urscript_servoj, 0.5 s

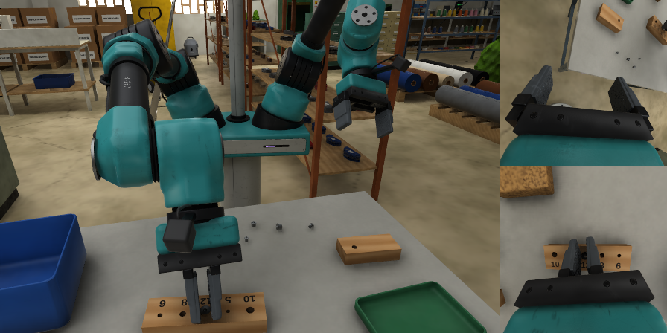R joints -6 71 39 156 -41 5, 916 -57 42, 53 8 -85, 16 -99 0, 13. L joints -2 18 123 67 -14 121, 547 257 136, 69 -5 -73, 22 -94 27, 94. Camera 1216 -15 369, -90 4 -43, 5 100 -1
servoj([-0.0984, 1.2463, 0.6798, 2.7254, -0.7120, 0.0875]) # right
rq_move(221) # right
servoj([-0.0326, 0.3188, 2.1495, 1.1719, -0.2432, 2.1112]) # left
rq_move(0) # left

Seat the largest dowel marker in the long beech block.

servoj([-0.0980, 1.2474, 0.6800, 2.7251, -0.7107, 0.0877]) # right
rq_move(180) # right
